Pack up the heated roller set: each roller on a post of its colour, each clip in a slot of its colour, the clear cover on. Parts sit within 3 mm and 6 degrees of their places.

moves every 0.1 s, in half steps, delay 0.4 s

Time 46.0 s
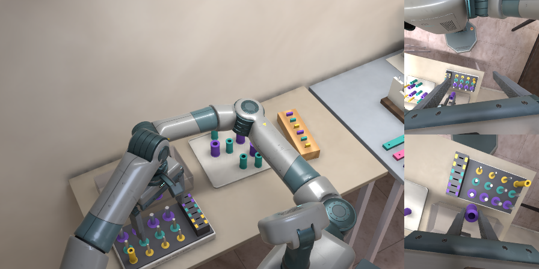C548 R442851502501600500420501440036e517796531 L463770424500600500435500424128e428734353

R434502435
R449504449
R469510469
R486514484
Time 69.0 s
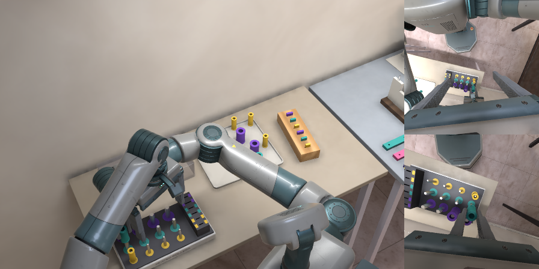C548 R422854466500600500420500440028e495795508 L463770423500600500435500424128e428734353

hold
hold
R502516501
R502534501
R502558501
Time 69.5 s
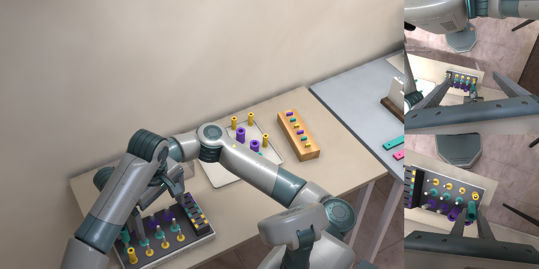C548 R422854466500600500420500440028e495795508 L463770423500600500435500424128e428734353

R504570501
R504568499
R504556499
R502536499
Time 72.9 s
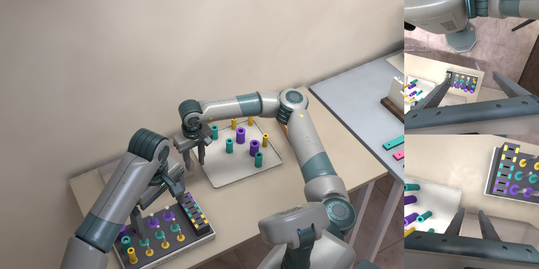C548 R482859542500600500413500451042e569802551 L463770424500600500435500424128e428734353

R581512600502506499500e558508499
R575518592
R561526574502504501500
R546532553502504501500
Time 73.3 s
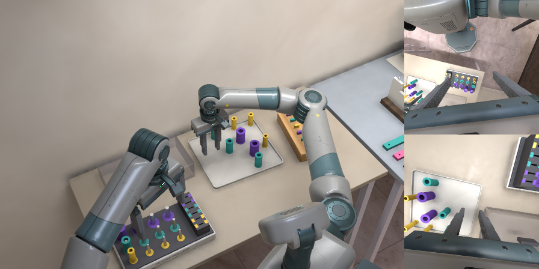C548 R497861561500600499411499455042e583804552 L463770424500600500435500424128e428734353

R525532529
R512528511
hold
R501506498
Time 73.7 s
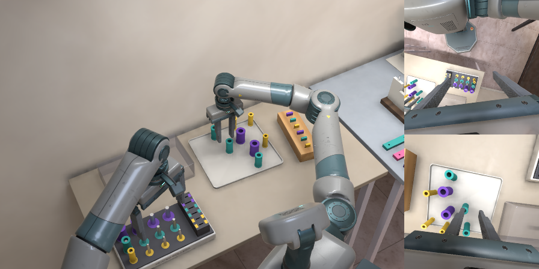C548 R510864576500600499410500457042e591806552 L463770424500600500435500424128e428735353

hold
hold
hold
hold
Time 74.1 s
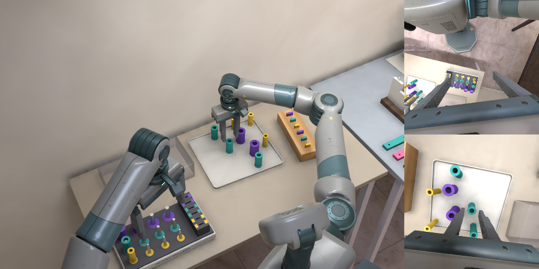C548 R512869579500600500409500458042e592808552 L463770424500600500435500424128e428735353

R497496495
hold
R497496495
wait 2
R501520498
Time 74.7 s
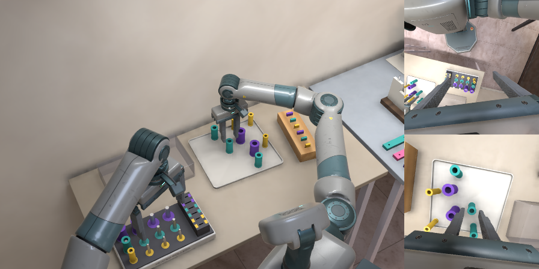C548 R512869579500600500409500458042e592808552 L463770424500600500435500424128e428735353

R501542498
R503554497
R501546496
R501530498
R501516498
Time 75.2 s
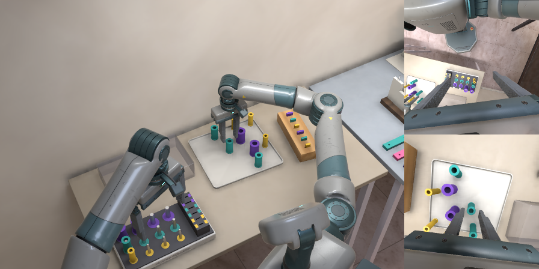C548 R511871579500600500409500458042e592809552 L463770424500600500435500424128e428735353

hold
hold
hold
R501496496500500500460
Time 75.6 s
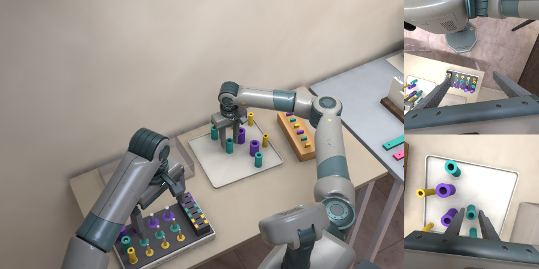C548 R511878579500600500409500458042e592811552 L463770424500600500435500424128e428735353

R501496496500500500460
R501496496500500500471
hold
R501482498
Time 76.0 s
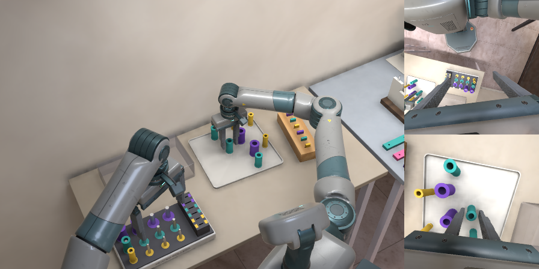C548 R511879579500600500409500458041e592812552 L463770424500600500435500424128e428735353

R501456498
R499420498
R499390496
R489380480e477450500
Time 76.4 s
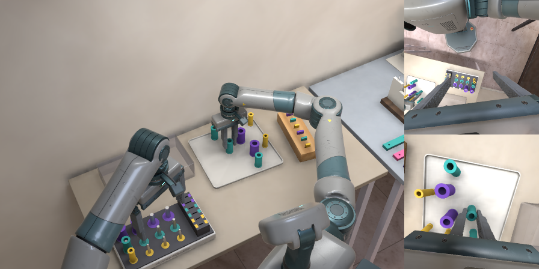C548 R512879579500600500409500458028e593812552 L463770424500600500435500424128e428735353

R470388455
R449414427
R432444404
R423470391
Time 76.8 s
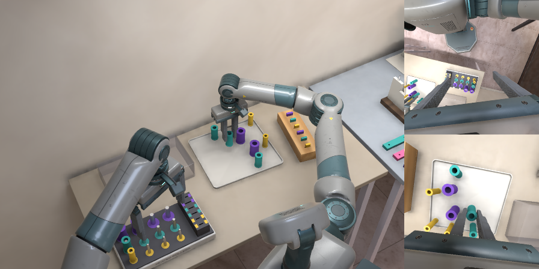C548 R511863578499600500409500458028e592806552 L463770424500600500435500424128e428735353

R420486386
R421494384e424484497
R421496384
R421496384
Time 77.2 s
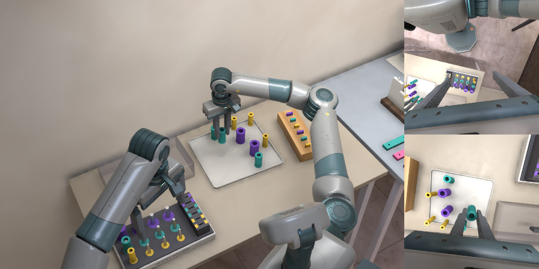C548 R501852564500600501409500458028e583800552 L463770424500600500435500424128e428734353

R419496384
R419498384
R419498384
R421498384
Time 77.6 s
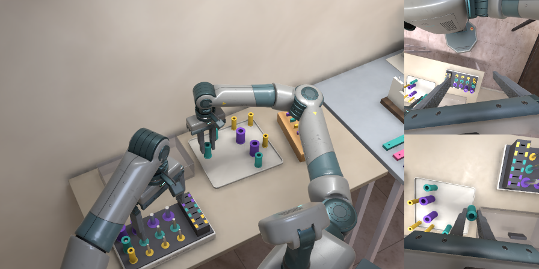C548 R487851545500600501409501458028e570798551 L463770424500600500435500424128e428734353

R421498384e395490468
R421498384e394486462
R420498386e392484455
R420498386
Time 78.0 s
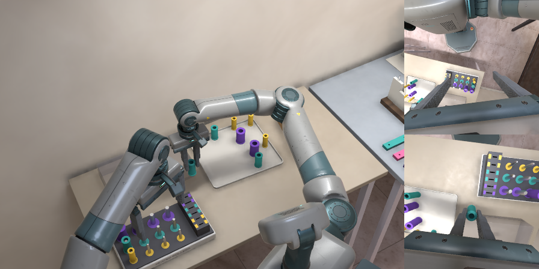C548 R473851525500600501409501458028e553796548 L463770424500600500435500424128e428734353

R420498386
R420498386
R422498387
R427498392
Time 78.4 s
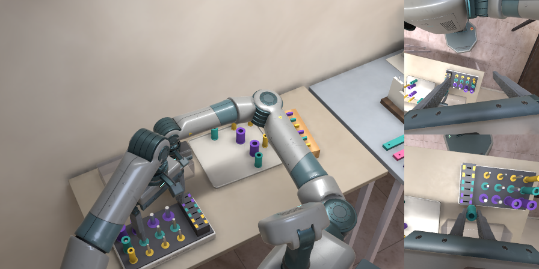C548 R459851506501600500409501458028e535793541 L463770424500600500435500424128e428734353

R433500402
R443502417
R454504432
R469508453
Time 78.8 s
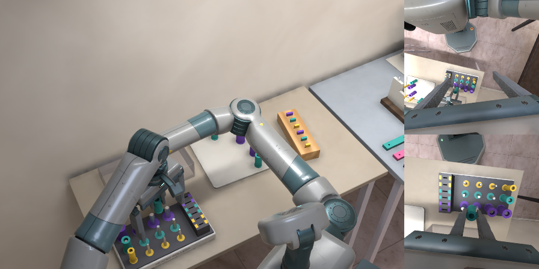C548 R445851487501600500409501458028e517792530 L463770423500600500435500424128e428734353

R482512473
R495512488
R501508496
R502502499
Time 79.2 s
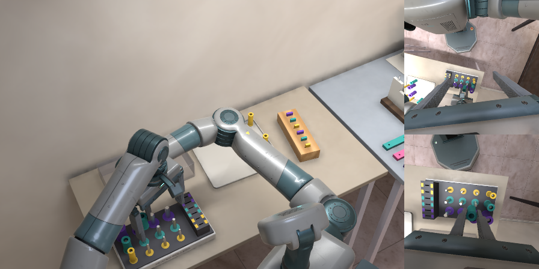C548 R436852474500600500409501458028e506793520 L463770423500600500435500424128e428734353

hold
hold
hold
R504498501
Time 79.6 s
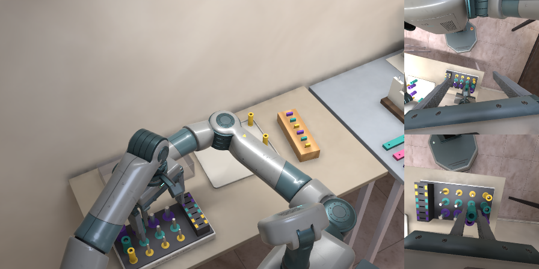C548 R435854472500600500409500458028e505794519 L463770423500600500435500424128e428734353

R505498503
hold
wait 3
R504516499
R504534499
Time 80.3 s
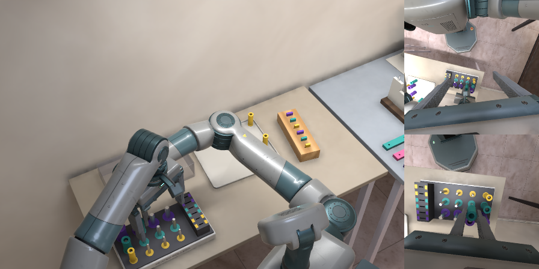C548 R435854473500600500409500458028e505794520 L463770423500600500435500424128e428734353

R504558499
R502570499
R502570501
R502558499e496532501
R502536501e499520502
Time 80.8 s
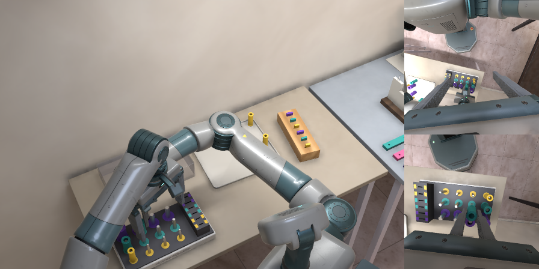C548 R435858473500600500409500458028e505797520 L463770423500600500435500424128e428734353

R502518499500500500514e500506500
Re500504500
hold
hold
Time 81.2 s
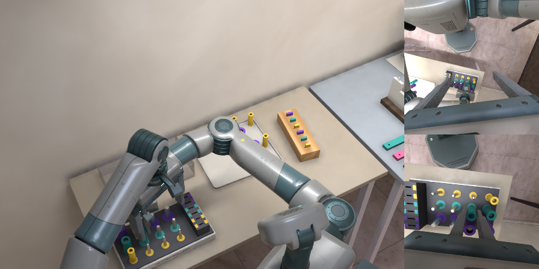C548 R435869473500600500409500458028e505802521 L463770423500600500435500424128e428734353

hold
hold
R504456501
R509418504
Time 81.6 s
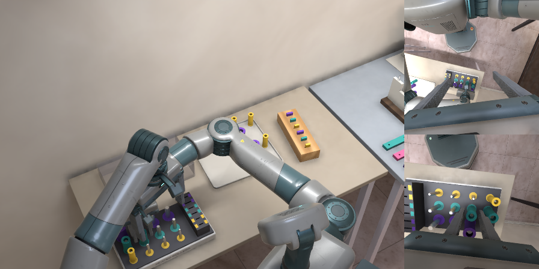C548 R435871473500600500409500458042e505803521 L463770423500600500435500424128e428734353

R533406525
R563430550
R590462573
R605484588
R611498591
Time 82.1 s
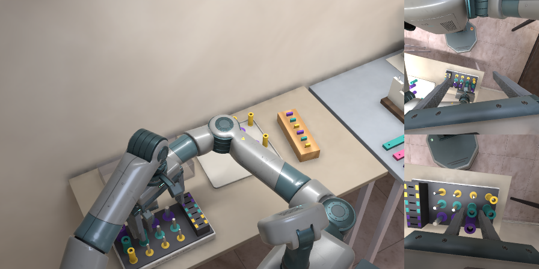C548 R436861474500600500409500458042e507797522 L463770423500600500435500424128e428734353

R611502591
R611504589e621510567
R611506589e623510559
R611506591e625512551
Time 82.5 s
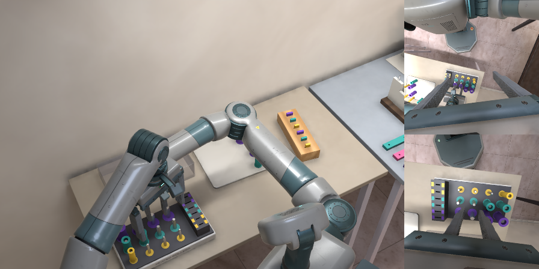C548 R450856485500600500409500458042e518795531 L463770423500600500435500424128e428734353

R611506591e627512544
R609506590
R609504589
R609506589
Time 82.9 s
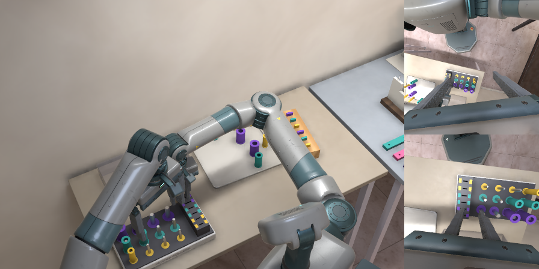C548 R471857503499600500409500458042e545797545 L463770423500600500435500424128e428734353

R611506589
R611506589
R609504589e626516500
R607504588e624512493
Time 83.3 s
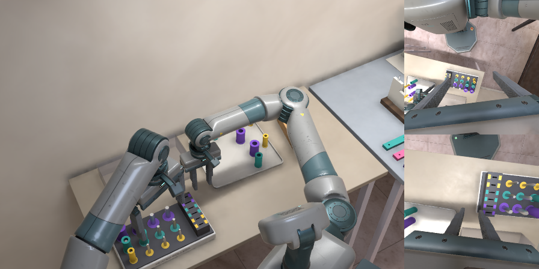C548 R490858519500600500409500458042e568800551 L463770424500600500435500424128e428734353

R609504589e621510486
R609506589
R607508588
R602512585
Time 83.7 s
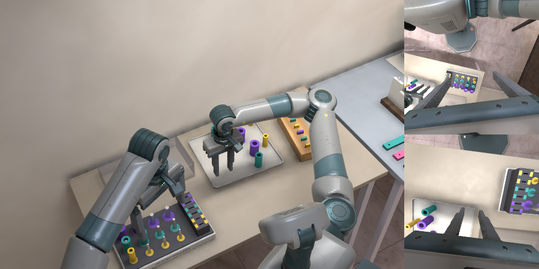C548 R506859533500600500409500458042e586803552 L463770424500600500435500424128e428734353

R595518579
R578526564
R558534546
R533534525
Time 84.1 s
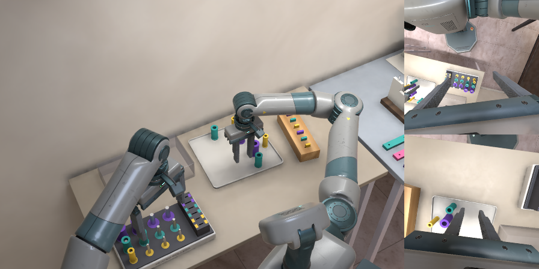C548 R527861550500600500409500458042e611806548 L463770424500600500435500424128e428735353

R516528510
R504516501
hold
hold
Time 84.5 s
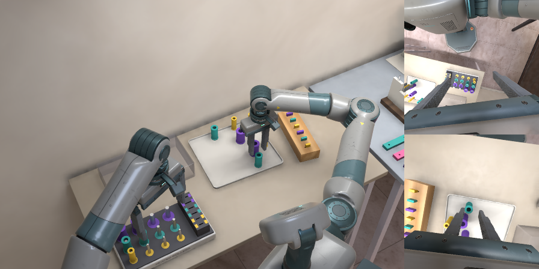C548 R538867560500600500409500458042e621809544 L463770424500600500435500424128e428735353

hold
hold
hold
R499498496
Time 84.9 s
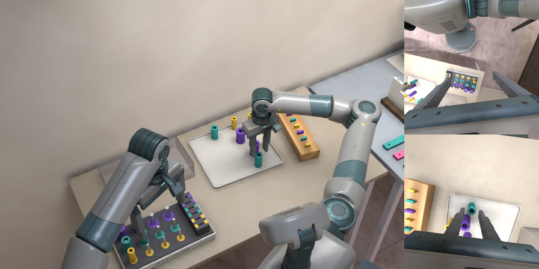C548 R539869560500600500409500458042e622810544 L463770424500600500435500424128e428735353

R497498495
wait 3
R501520498
R501540498
R503552497
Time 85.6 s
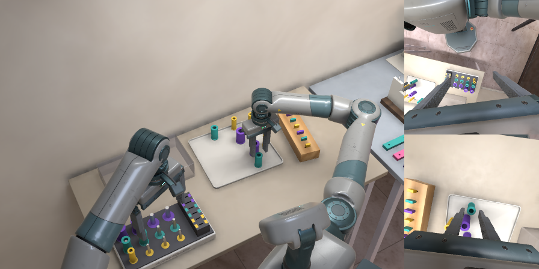C548 R538869560500600500409500458042e621810544 L463770424500600500435500424128e428735353

R501544498
R501530496
R501516498
hold
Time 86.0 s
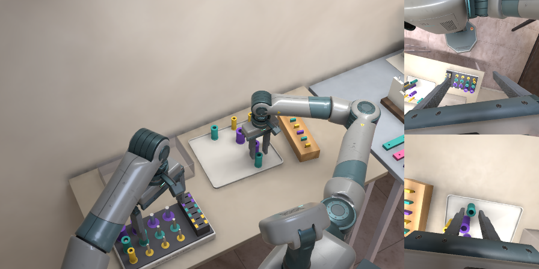C548 R538875560500600500409500458042e622811544 L463770424500600500435500424128e428735353

hold
hold
R501496498500500500460
R499496498500500500460
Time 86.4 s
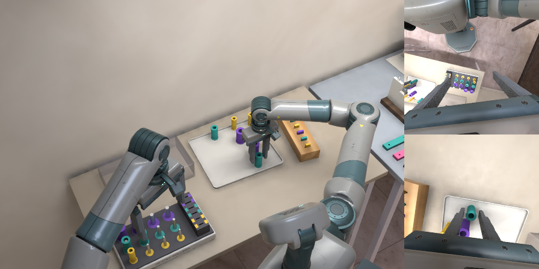C548 R539879560500600500409500458042e622812544 L463770424500600500435500424128e428735353

R499496498500500500469
hold
R501482498
R501454496e498484499
R501420496e496474501
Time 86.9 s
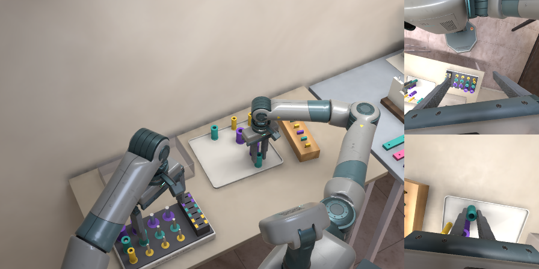C548 R539879560500600500409500458028e622812544 L463770424500600500435500424128e428735353

R501388496
R486380484
R458388462
R430416436
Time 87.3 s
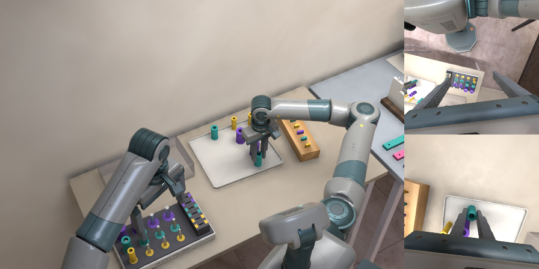C548 R538877560500600500409500458028e622812544 L463770424500600500435500424128e428734353

R410446418
R400472408e400472526
R397486405e395472522
R397494403
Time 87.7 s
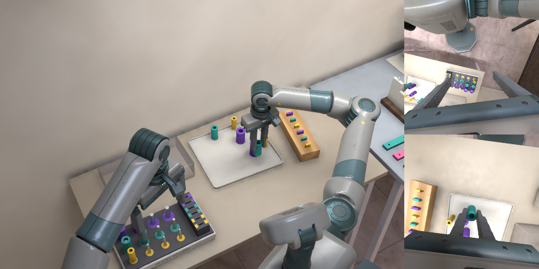C548 R535856557500600500409500458028e615805546 L463770424500600500435500424128e428735353

R397496403
R395498402
R395498404
R395498404e371480495
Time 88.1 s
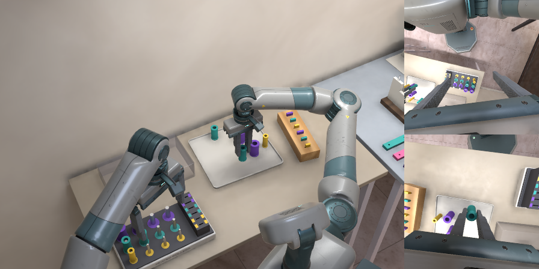C548 R518851542501600500409501458028e597800551 L463770424500600500435500424128e428734353

R395498402
R397498403
R397498403
R395498404
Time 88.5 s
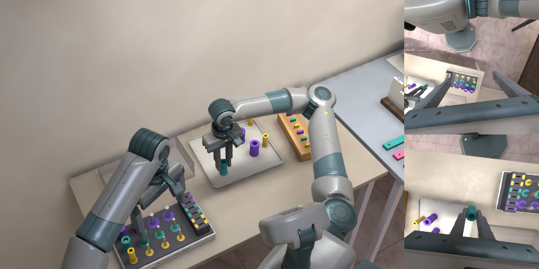C548 R500851526501600500409501458028e575797551 L463770424500600500435500424128e428734353

R395498404e369484457
R397498405
R399498405
R404498409
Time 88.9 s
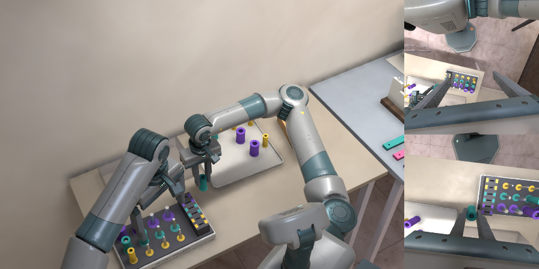C548 R481851509501600500409501458028e552794547 L463770424500600500435500424128e428734353

R410500417
R423500430
R439504443
R457508460
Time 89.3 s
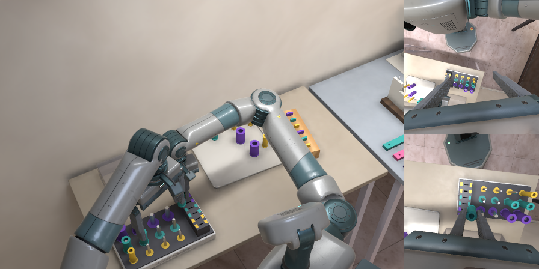C548 R463851493501600500409501458028e531792538 L463770424500600500435500424128e428734353

R476514475
R490512489
hold
hold
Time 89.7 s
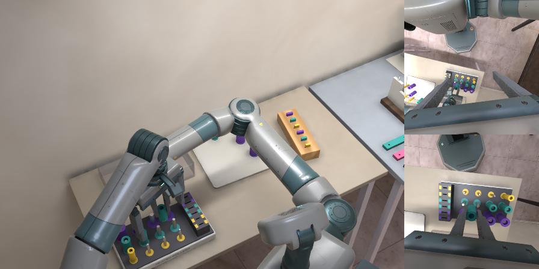C548 R450852481501600500409501458028e517792530 L463770423500600500435500424128e428734353

hold
hold
hold
R504500501
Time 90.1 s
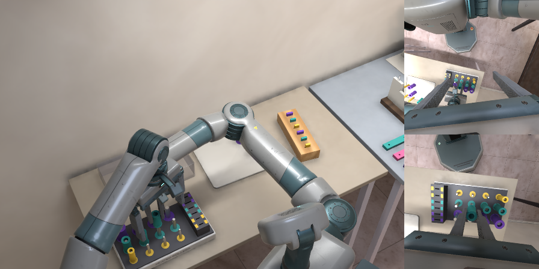C548 R448854479500600500409500458028e516793529 L463770423500600500435500424128e428734353

hold
hold
R504498501
hold
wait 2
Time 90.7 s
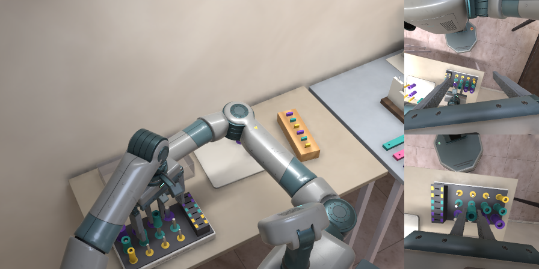C548 R448854479500600500409500458028e516793529 L463770423500600500435500424128e428734353

R502514499
R501534498
R501558498
R501572498e498538506
R502570499
R502556501
